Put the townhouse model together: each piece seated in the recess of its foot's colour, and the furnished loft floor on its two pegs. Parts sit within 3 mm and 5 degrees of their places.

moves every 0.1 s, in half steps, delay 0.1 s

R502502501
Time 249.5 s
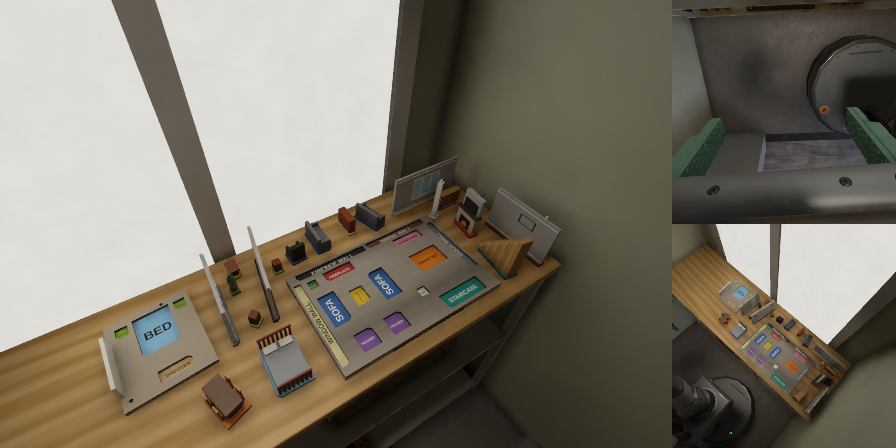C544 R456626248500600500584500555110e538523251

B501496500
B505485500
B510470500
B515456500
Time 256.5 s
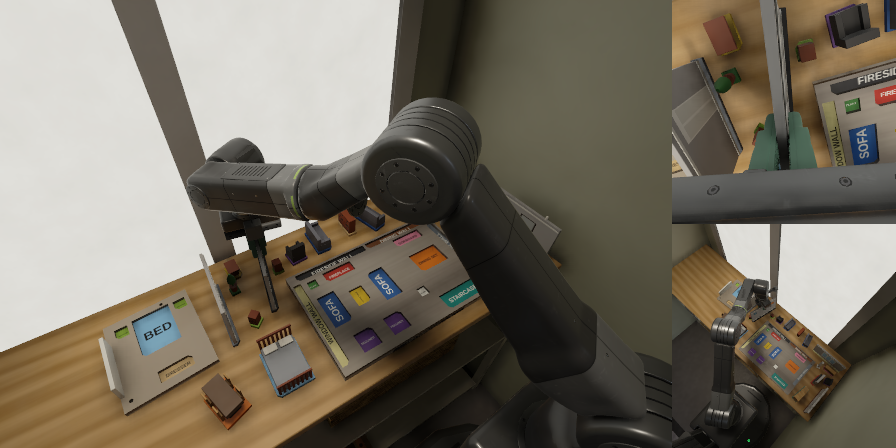C544 R457648382500600500595500530008e522555328

R561442521500560500500
R568472525500566500500
R570492526500568500500
R570508526500570500500
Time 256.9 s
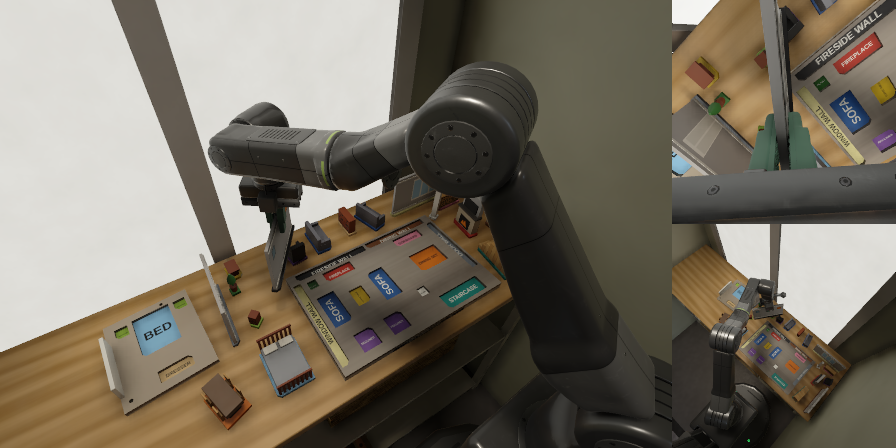C544 R469637387500600500599500486008e532546328

R570514526500570500500
R570520526500570500500
R567528527500570500500
R564540525502566501500
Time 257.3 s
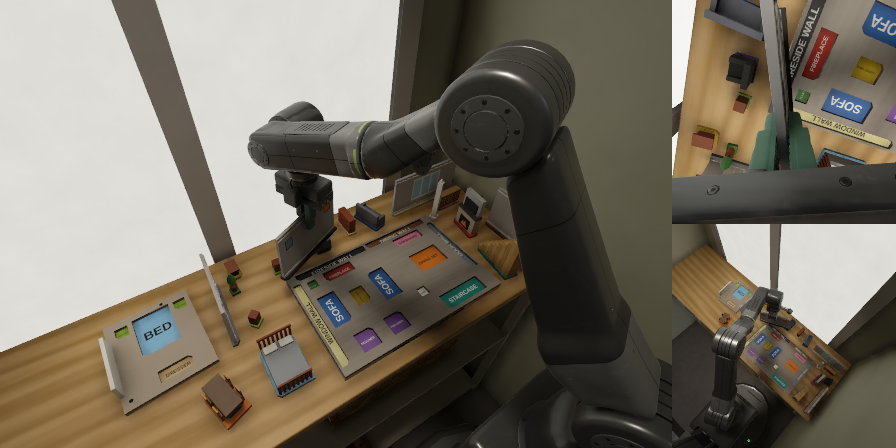C544 R484640393500600500579500438008e539542330

R558552522502558501500
R540556515500540500500
R520550506500520500500
R506530501
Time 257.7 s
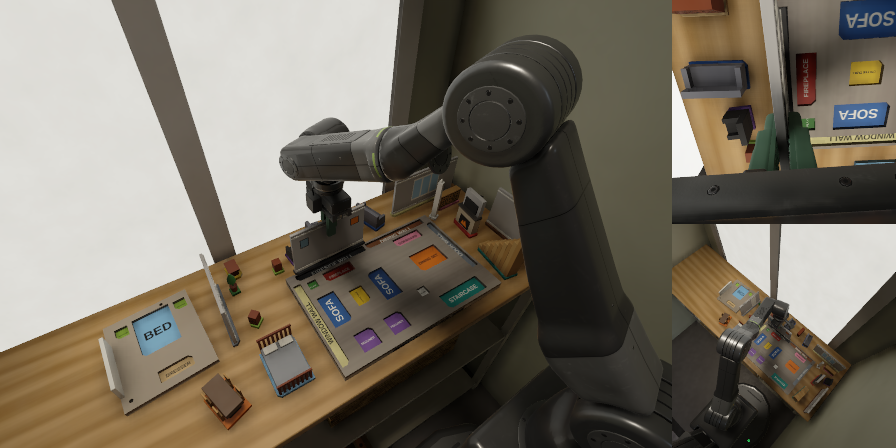C544 R494651397499600500552501414008e542542334

hold
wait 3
R500498500
R500500500
R503504499
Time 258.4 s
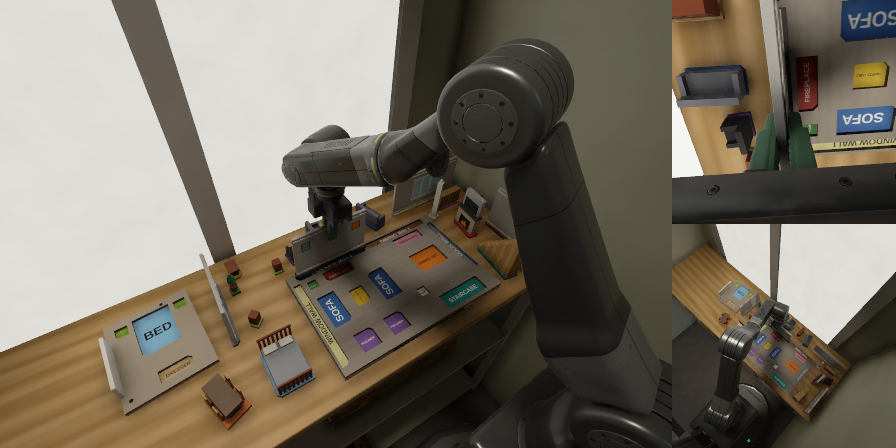C544 R494653397499600501551501414008e541543335

R503508499
R501508498
R500508500
R500508500
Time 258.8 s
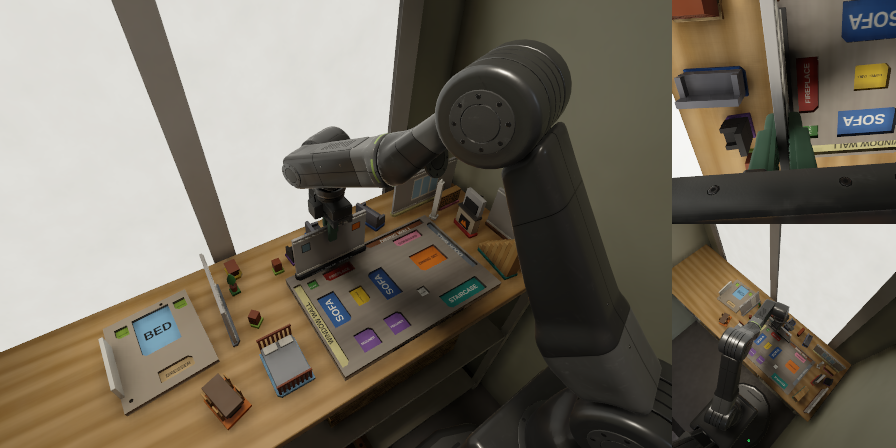C544 R494655397499600500551501414008e541543336

R500508500
R501506498
R501504498
hold
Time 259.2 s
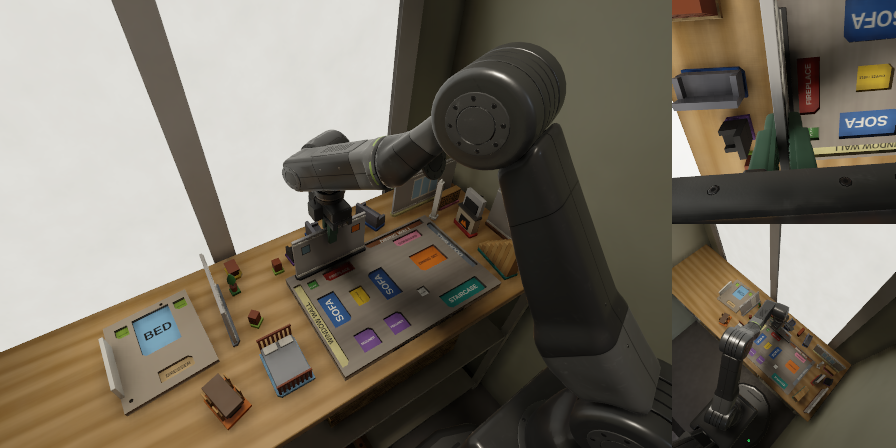C544 R494656397499600500551501414008e540544336

hold
hold
R503500499500500500510
R503500499500500500508
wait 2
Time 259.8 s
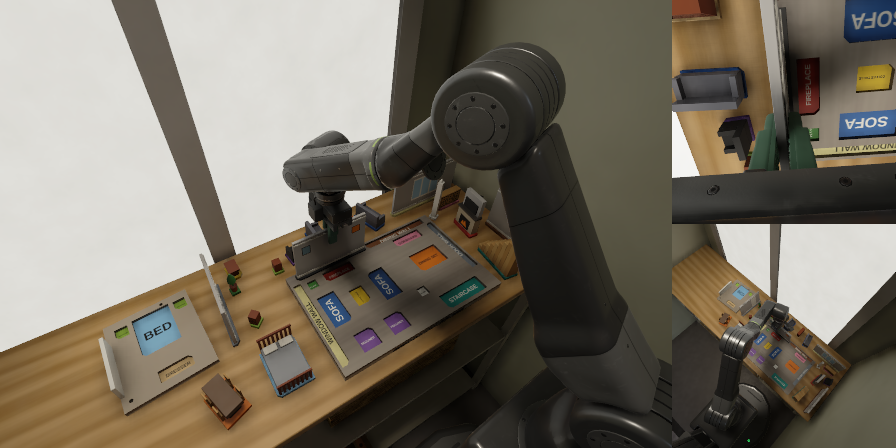C544 R494657397499600501551501414016e540544336

hold
hold
hold
hold
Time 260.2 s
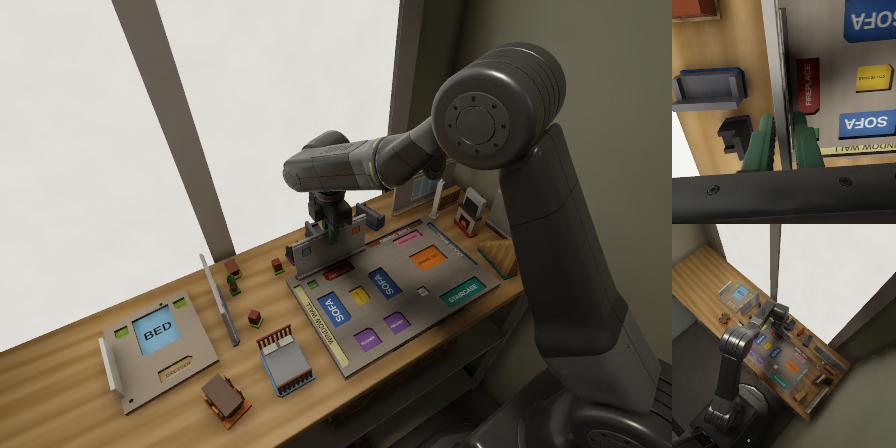C544 R494656397499600500551501414016e540544336

hold
hold
hold
R500468500
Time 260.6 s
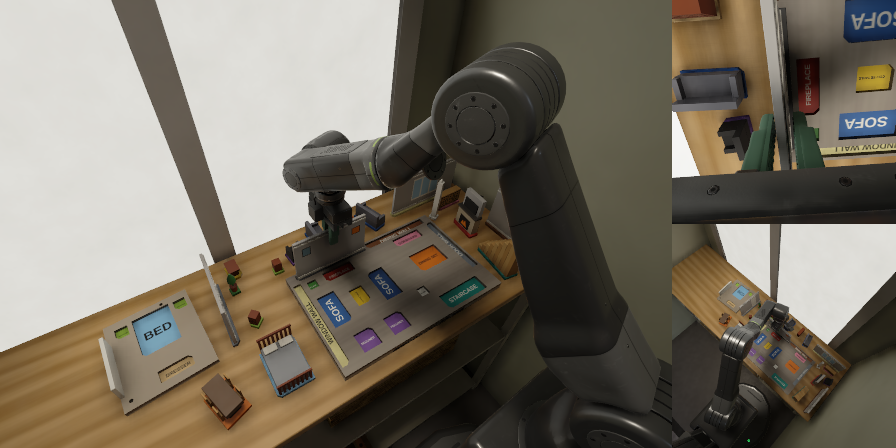C544 R494656397499600500551501414016e540544336

R498434499
R489414499
R474422497498502499540
R438460497499504497540
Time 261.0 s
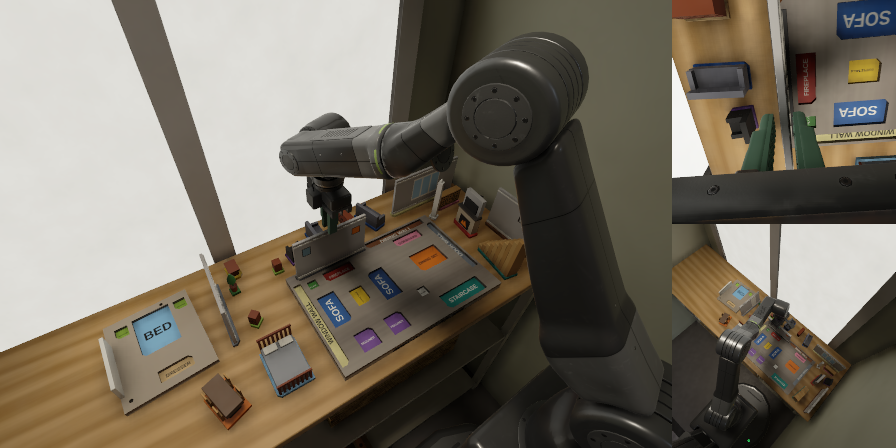C544 R493645397499600501551501414016e543541333

R409506497499506497540
R409532497498506499540
R431530497500504500521
R462518498
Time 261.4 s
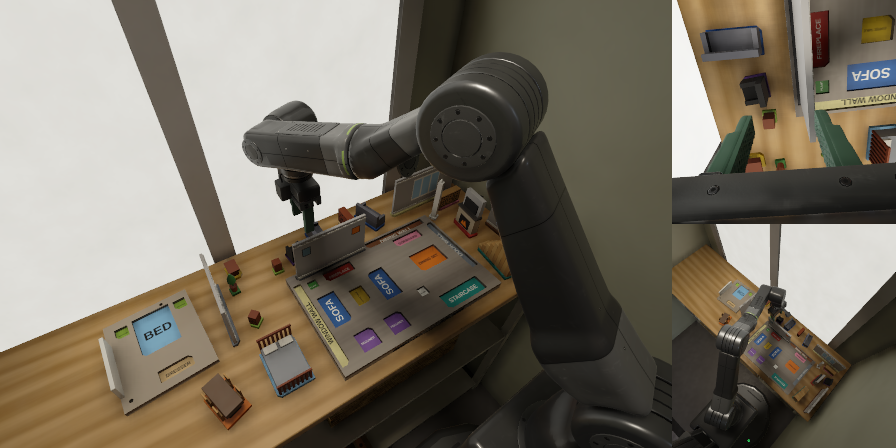C544 R477642397501600500548499412062e534547334

hold
R503500499499502502500
hold
hold
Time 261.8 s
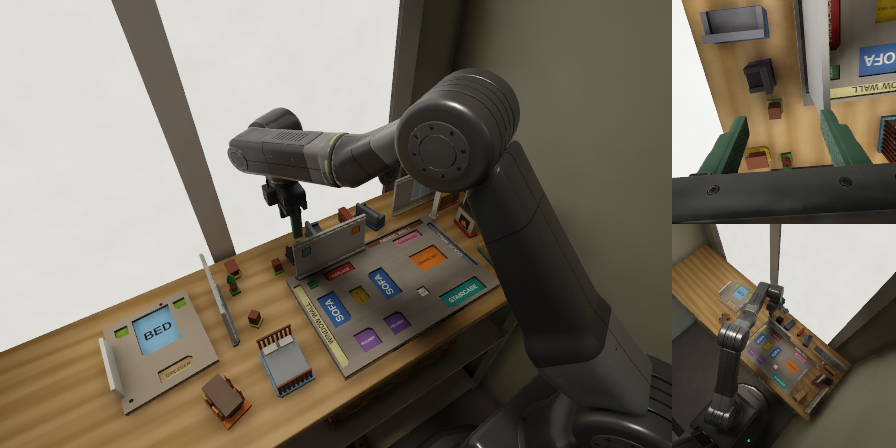C544 R472645396501600500547500412064e531550335

R500496513500494500500
R497498528502490501500
R495524538502488501500
R494556540500486500500
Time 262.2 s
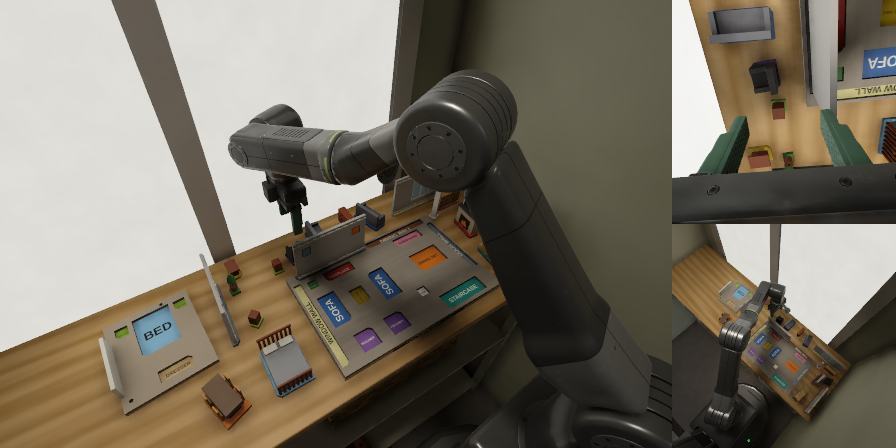C544 R472644399500600500550500413064e531551336

R497584530500490500500
R499596515
R500602504500498500500
R501600503
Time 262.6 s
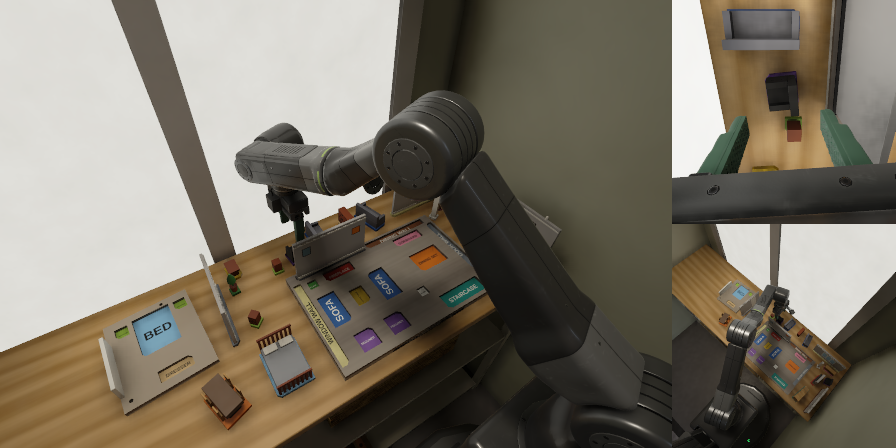C544 R471660406500600500555500417064e526560343

R503586499
R503566499
R501536498
R501512498
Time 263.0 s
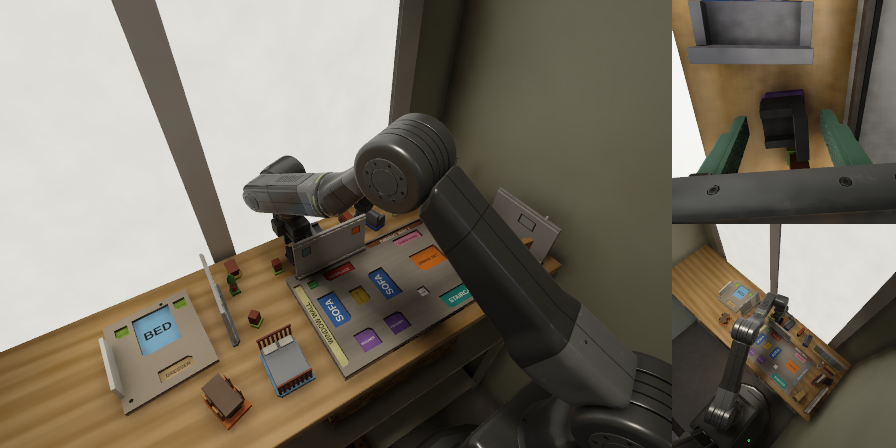C544 R471678406501600500556499417064e521569347

hold
R501500498502500501467
hold
hold
